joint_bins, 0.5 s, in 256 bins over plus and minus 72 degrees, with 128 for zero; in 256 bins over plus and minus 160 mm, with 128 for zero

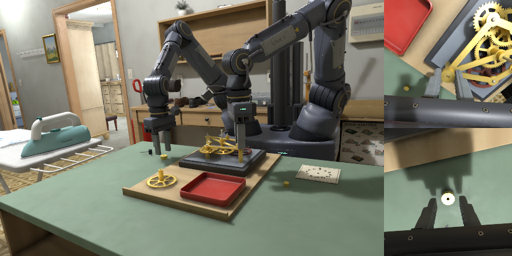R joints 15 28 10 101 -31 54 -69, 462 -284 37, 0 0 -100, 99 -13 0, 38. L joints -22 41 9 85 -26 66 -14, 482 16 91, 0 0 -100, -84 -55 0, 22. Torso joints 484. Base. Camera 1162 298 311, -82 -53 -22, -53 85 -8

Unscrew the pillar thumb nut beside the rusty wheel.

120 122 123 125 135 137 159 70 113 128 105 128 144 124 218 1 128 128 128 128
